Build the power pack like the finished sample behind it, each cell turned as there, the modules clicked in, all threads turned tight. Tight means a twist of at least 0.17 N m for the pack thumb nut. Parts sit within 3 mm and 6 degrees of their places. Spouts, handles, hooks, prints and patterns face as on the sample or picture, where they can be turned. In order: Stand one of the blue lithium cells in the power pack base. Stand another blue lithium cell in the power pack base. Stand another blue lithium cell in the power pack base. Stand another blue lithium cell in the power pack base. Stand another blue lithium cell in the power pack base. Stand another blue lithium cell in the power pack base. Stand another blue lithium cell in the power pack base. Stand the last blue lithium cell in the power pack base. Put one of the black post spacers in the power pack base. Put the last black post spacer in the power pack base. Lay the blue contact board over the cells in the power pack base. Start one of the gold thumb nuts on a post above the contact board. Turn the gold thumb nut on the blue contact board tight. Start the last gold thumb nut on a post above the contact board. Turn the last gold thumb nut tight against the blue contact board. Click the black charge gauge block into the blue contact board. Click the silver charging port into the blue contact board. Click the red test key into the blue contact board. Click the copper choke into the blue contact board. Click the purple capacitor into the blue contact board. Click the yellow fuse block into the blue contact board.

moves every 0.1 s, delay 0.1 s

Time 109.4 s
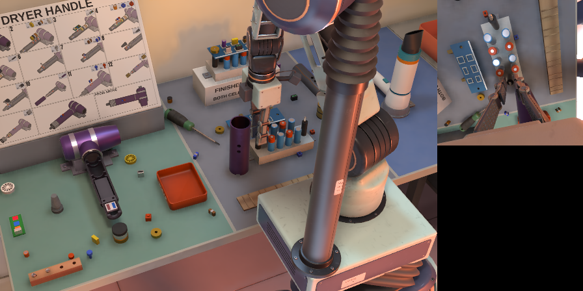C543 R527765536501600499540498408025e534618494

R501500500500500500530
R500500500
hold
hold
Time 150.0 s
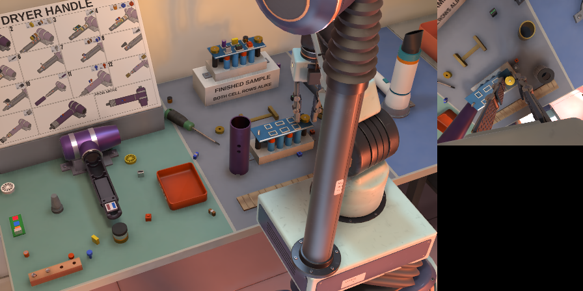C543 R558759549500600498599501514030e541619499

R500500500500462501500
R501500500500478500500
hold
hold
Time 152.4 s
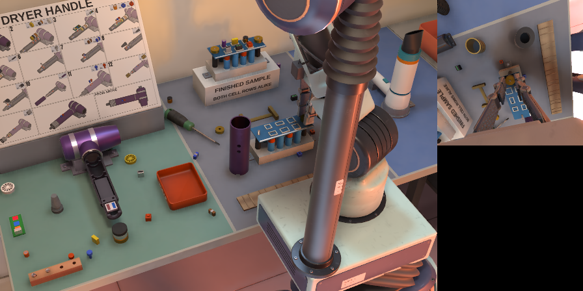C543 R558759549498600499528500404023e528624498

R500500500498555499500
R500500500499556499500
R500500500499554499500e476518500
R500500500499546499500
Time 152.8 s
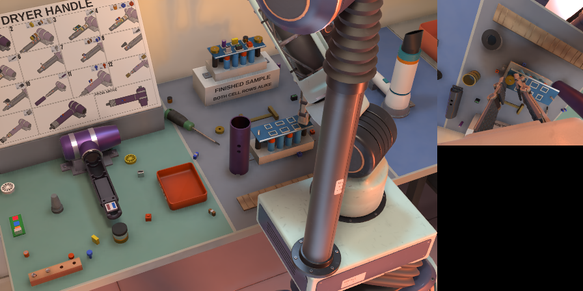C543 R558759549499600498449498414023e518630498

R500500500500538500500
R500500500500535500500
R500500500500533500500
R500500500500526499500e489511499
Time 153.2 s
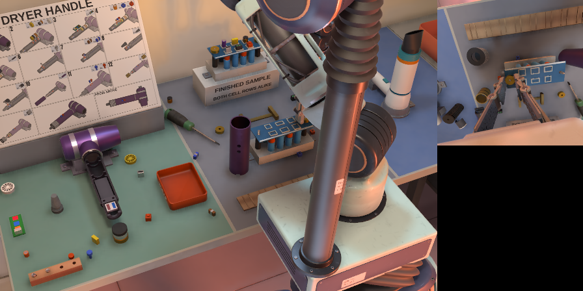C543 R557759549499600498411498454023e512635498

R500500499499518500500
R500500499499510500500
R500500500500504500500
hold
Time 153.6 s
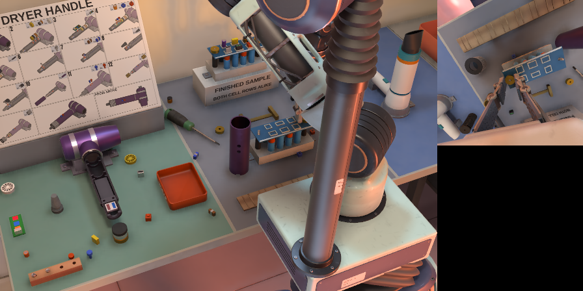C543 R558759549499600498404499474023e509638498

hold
hold
R500500500500509500500
R500500500500515500500
R500500499500511500500
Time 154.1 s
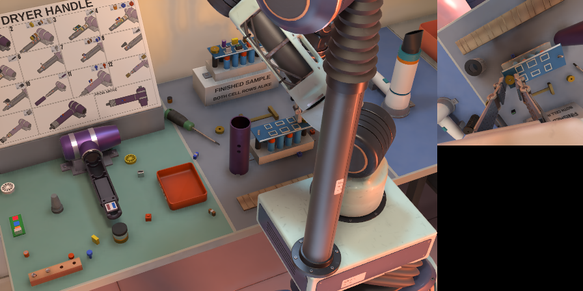C543 R558759549499600498402499481023e509639498

hold
hold
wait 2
R500500500500501500510
R500500500500501500507
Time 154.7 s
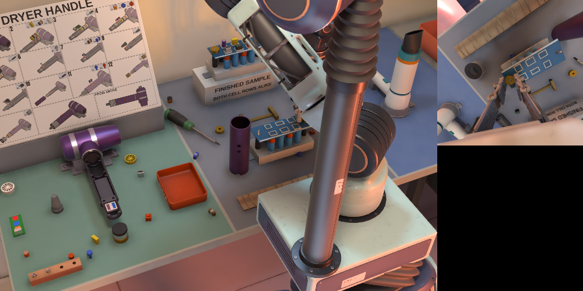C543 R558759549499600498401499487022e508639498

hold
hold
R500496500
R500488500
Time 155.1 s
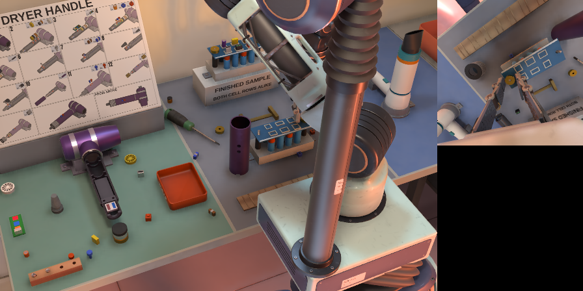C543 R558759549499600498401499488030e508639498

R495486501500495500500
R487490502500487500500
R481495503500482500500
R479498503500481499500e495499490
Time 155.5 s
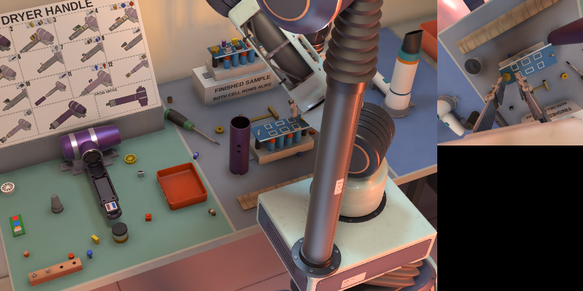C543 R554754550499600498403499476030e508636494

R478499504500481500500e494500491
R478499504500481500500e497499492
R479499503500482500500
R479500504500482500500
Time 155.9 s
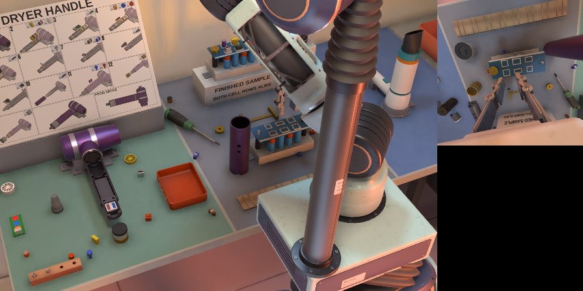C543 R544753551500600498414499449030e506636490

R479500504500481500500
R480500504500481500500
R480500503501482501500
R478500503500482501500
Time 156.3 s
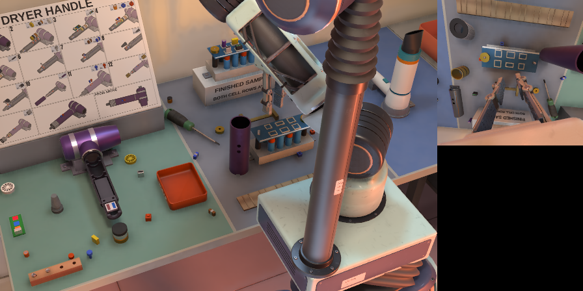C543 R535753553501600498432499427030e506635487

R478500504500481500500
R479501504500481500500
R479501504500481501500
R479501504500482501500e497501498
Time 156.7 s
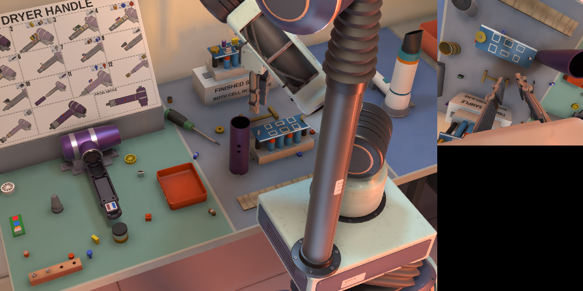C543 R526754554500600498456499410030e506634486

R479502504501482500500
R479504503501481500500
R480505504500481500500
R480506503500481500500
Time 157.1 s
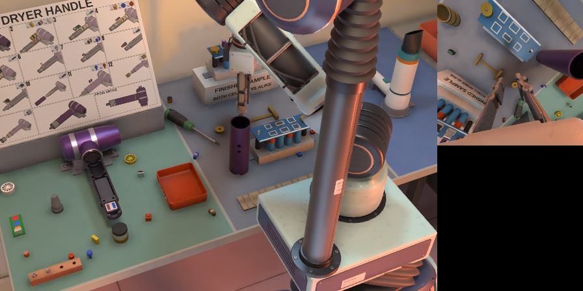C543 R517755556500600499483499402030e504635485

R480508503500481501500
R482509503500482501500
R484512504500482500500
R484514503500481500500
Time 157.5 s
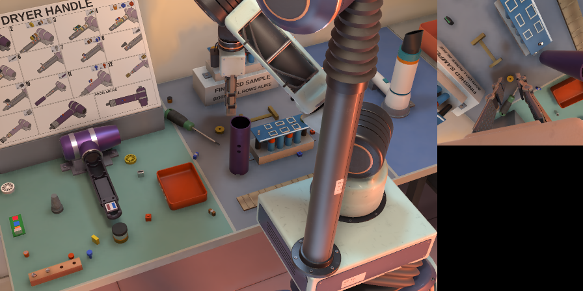C543 R508759557500600499511499401030e504636487

R487516502500482500500
R490518502500481501500
R494519501500483501500e497509508
R497517501501486500500e497509507
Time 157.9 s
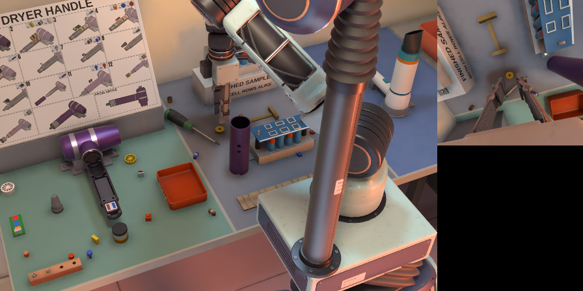C543 R503766558500600498539498408030e503640490

R498514500501489500500e499506506
R500508500
R500504500
hold
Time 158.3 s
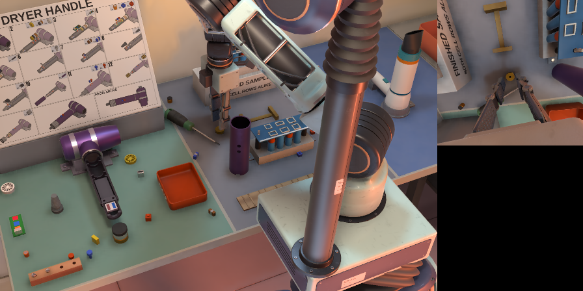C543 R503771558500600499550499413030e502643493

hold
hold
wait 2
R501507500500500500507
R501514500501500500500
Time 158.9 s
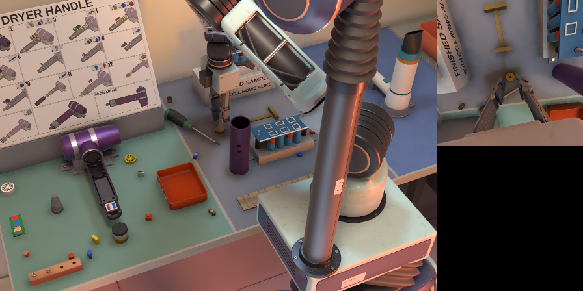C543 R503772558500600499550499413030e502643493

R501516499
R500512499
R500506500
hold
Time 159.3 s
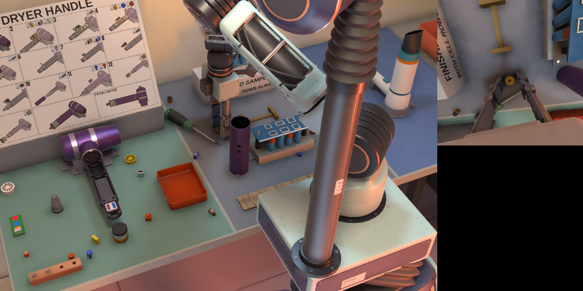C543 R503778558500600500550500413037e501646495

R500500500
hold
R500500500500500500463
hold
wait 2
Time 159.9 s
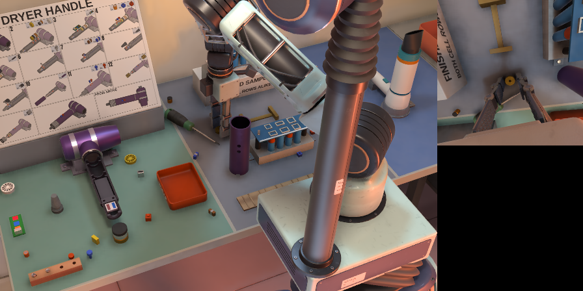C543 R503778558500600500550500413028e501646495

hold
hold
R500499500
R500495500500499500500
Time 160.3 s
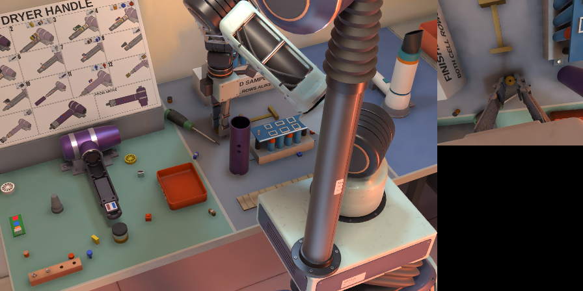C543 R503778558500600500550500413023e501646495

R500491500500496500500
R500488500500490500500
R500487500500484500500
R500488499500481499500
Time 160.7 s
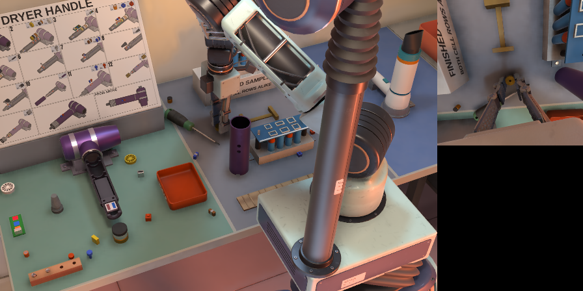C543 R503774558500600500556500417022e502643494

R500488499500481499500
R501488499499481500500
R501488500499482500500
R501488500500482500500
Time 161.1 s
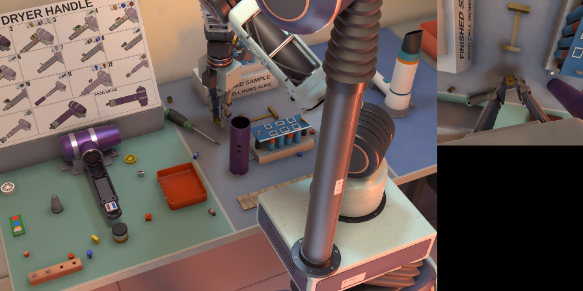C543 R503769558500600500577500437022e506638493

R500487499500481500500
R501487499500481500500e507491496
R502488499500482500500
R501488498500481500500
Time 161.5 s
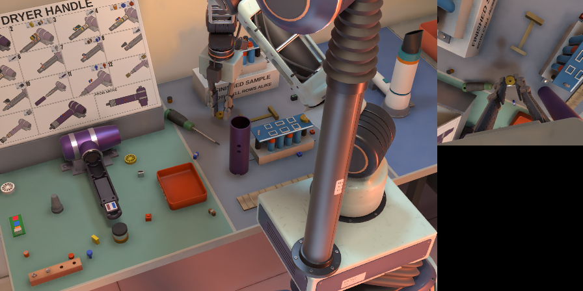C543 R503763558500600500592500461022e510634493

R502488499500481499500
R502488499500481499500
R502488498500481500500
R502488497500481500500
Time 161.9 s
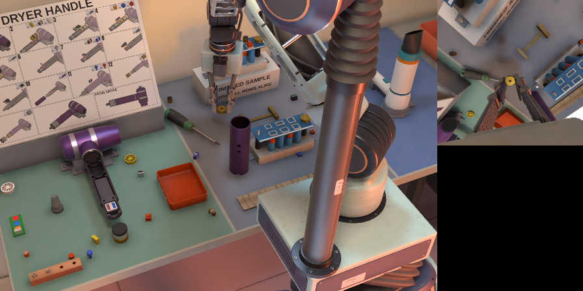C543 R504758557500600500599500489022e514630491

R503489497499482500500
R503489497499482500500
R504488497500482500500
R504488496500481500500
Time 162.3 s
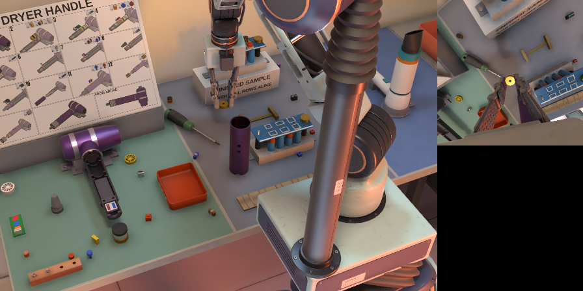C543 R505753556500600500598500518022e519625491

R504489496500481500500
R505490496500481500500
R505490495500481500500
R506491494500482499500
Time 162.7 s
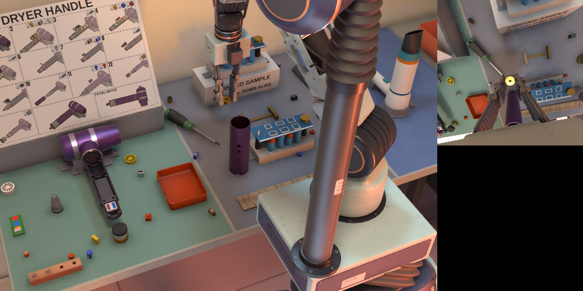C543 R507748554499600500589501545022e524621489

R507492494500481499500
R507493493499481500500e509493495
R508494493499482500500
R508495492500482500500
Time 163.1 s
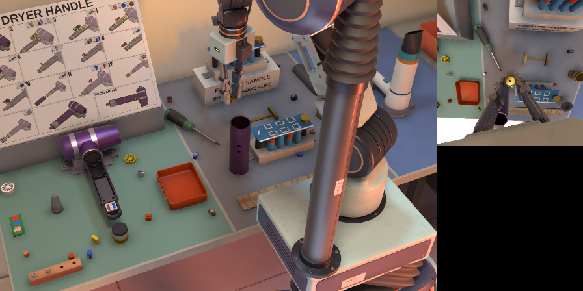C543 R510744552500600500573501569022e529617487

R509497492500481500500
R509498492500481500500
R509499492500482499500
R509499491500481500500
